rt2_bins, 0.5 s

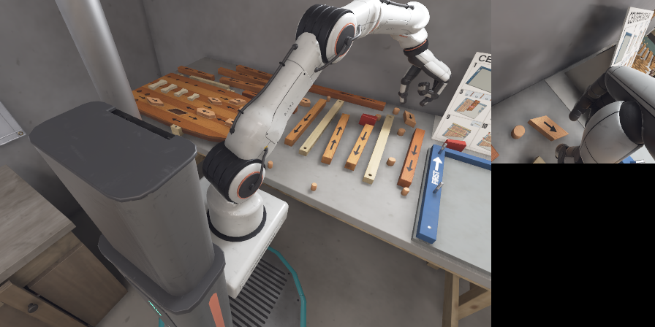R 763 -319 959, 0 0 -100, 35 -94 0, 26, tips 22 34 176, 22 100 177, 9 61 103, -14 57 92, -30 56 83. Base. Camera -258 -247 1409, 60 40 -69, 55 -84 -1

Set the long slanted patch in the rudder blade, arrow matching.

0 139 121 128 129 129 115 200 127 125 129 127 130 129 128 129 129 128 128 129 128 128 128 128 128 128
